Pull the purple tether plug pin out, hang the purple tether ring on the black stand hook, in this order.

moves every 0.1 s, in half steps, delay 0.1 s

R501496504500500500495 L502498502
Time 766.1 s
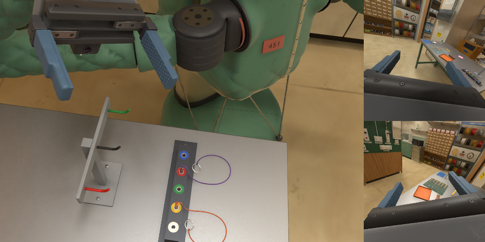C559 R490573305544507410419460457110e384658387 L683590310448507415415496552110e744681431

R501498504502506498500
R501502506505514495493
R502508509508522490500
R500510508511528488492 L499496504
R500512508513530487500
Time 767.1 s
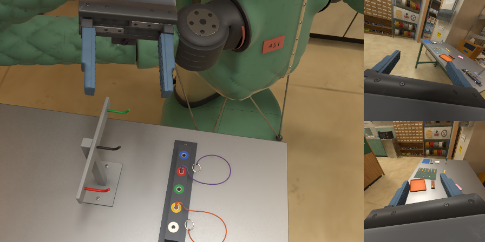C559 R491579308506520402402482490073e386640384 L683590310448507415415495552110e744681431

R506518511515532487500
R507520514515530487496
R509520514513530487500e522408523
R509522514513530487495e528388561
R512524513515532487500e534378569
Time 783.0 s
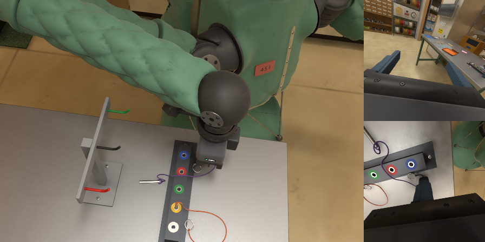C559 R522666329500600500517500599000e412602390 L683615310448507415415495552110e744706431

R498472502501500504500e511486496
R495456503501500506500e514480501
R493444505500500508500e519474508
R489426504500500510500e525466516
R483416502501500513500e527464518
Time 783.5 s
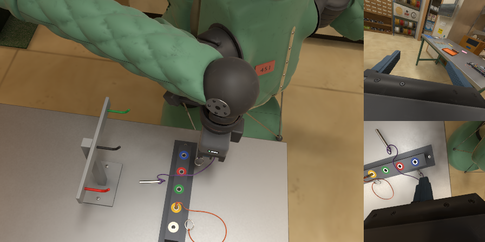C559 R521656329495600501517500599000e414598392 L683615310448507415415495552110e744706431

R471410492503500513500e527466516
R460414479503500515500e523474509
R447422462501502515500e517482498
R439434450501502513500
R434442445501500513500
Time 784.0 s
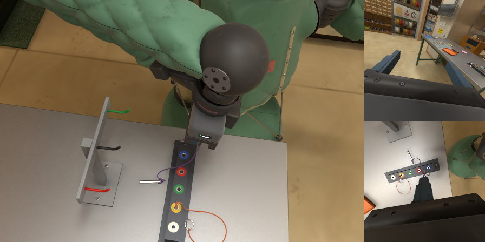C559 R510633323483598503517500598000e419592397 L683615310448507415415495552110e744706431

R436446447501500513500
R447454460501500513500
R457462474502500511500
R468472489500500508500
R477480501499500506500e503498495
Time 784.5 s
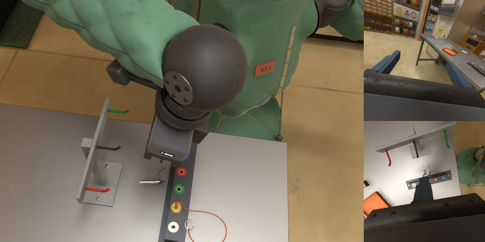C559 R495621312473596505517499598000e420591395 L683615310448507415415495552110e744706431

R487486503499500504500
hold
hold
hold
hold
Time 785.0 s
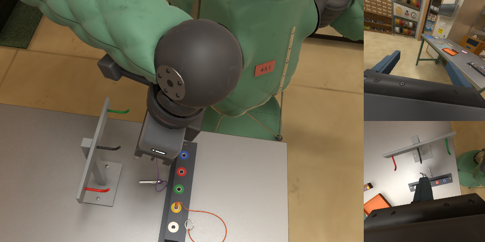C559 R493620312471596505517500598000e420591396 L683615310448507415415495552110e744706431

hold
hold
hold
hold
hold
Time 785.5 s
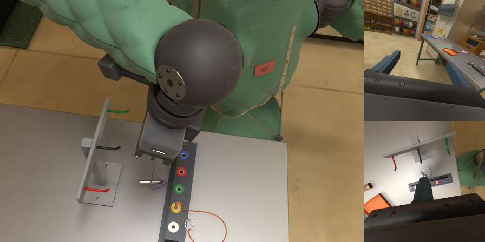C559 R493620312471596505517500598000e420591396 L683615310448507415415495552110e744706431

hold
hold
hold
hold
hold
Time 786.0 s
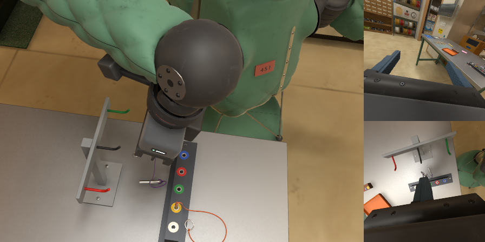C559 R493620312471596505517500598000e420591396 L683615310448507415415495552110e744706431

hold
hold
hold
hold
hold
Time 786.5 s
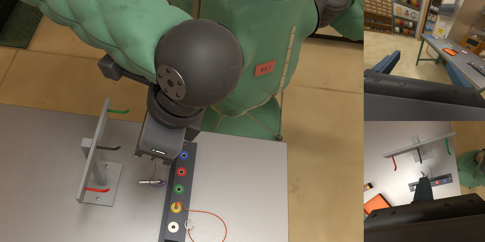C559 R493620312471596505517500598000e420591396 L683615310448507415415495552110e744706431

hold
hold
hold
hold
hold
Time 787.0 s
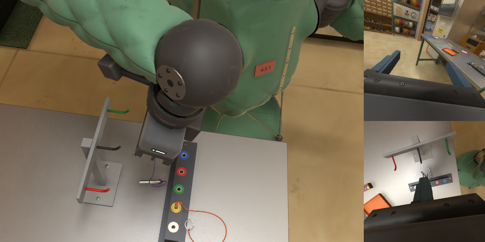C559 R493620312471596505517500598000e420591396 L683615310448507415415495552110e744706431

hold
hold
hold
hold
hold
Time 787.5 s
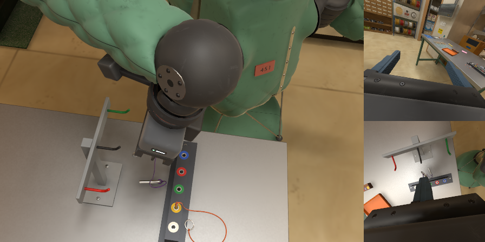C559 R493620312471596505517500598000e420591396 L683615310448507415415495552110e744706431

hold
hold
hold
hold
R499496506500490500500
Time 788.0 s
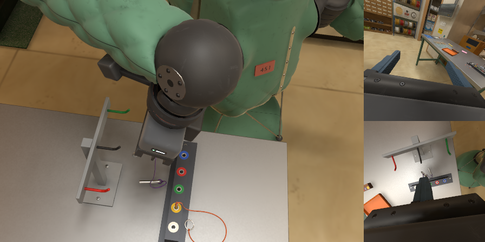C559 R493620312471596505517500598000e420591396 L683615310448507415415495552110e744706431

R495494505500478500500
R492494507500470500500
R492494507500464500500
R492492508500462500500
R492492508500462500500e485520493
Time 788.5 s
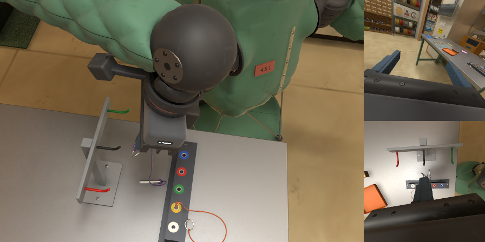C559 R491619313471596498492500600000e415597393 L683615310448507415415495552110e744706431

R492492507500462500500e494506511
R494490509500462502500e490510506
R494492507500462502500e493506513
R492494507500464500500e493508513
R492492508500464500500e485520501
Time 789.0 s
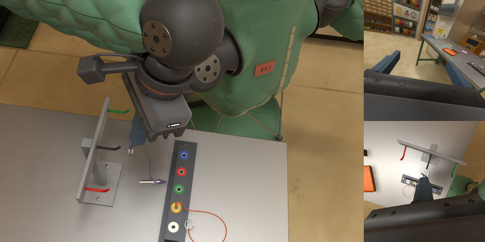C559 R489617314473595488457500590000e410602396 L683615310448507415415495552110e744706431

R490494508500468500500e485518503
R488496508500478500500e496502518
R488494510498490500500e501494523
R486494507e499498512
R483498504500500500500e497504503
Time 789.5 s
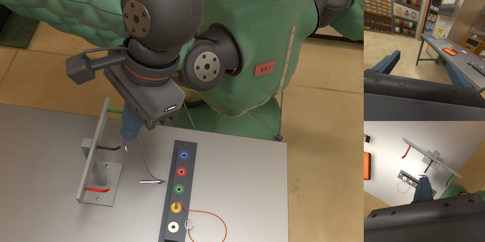C559 R486617316477595482440500580000e407605401 L683615310448507415415495552110e744706431

R483500504
R483502504
R483506504
R484508507
R486510507
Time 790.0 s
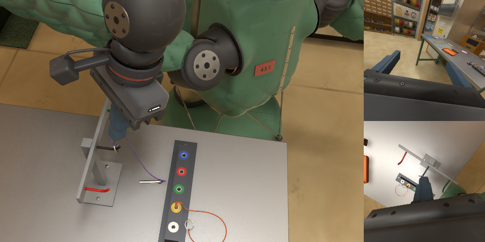C559 R481618316477596482440500580000e405609403 L683615310448507415415495552110e744706431

R488512510
R493512513
R500510516
hold
R501498506
